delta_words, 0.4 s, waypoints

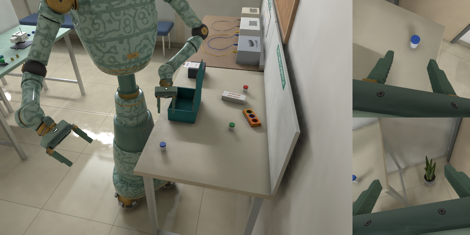R -362 669 636, 78 56 -28, -34 0 -94, 110. L -64 772 1003, -1 63 -78, -100 1 1, 60. Base. Camera 919, -1 63 78, 100 2 0

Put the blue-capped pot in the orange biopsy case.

R right 1 tipaway 0 L right 0 tipaway 0 B533453468
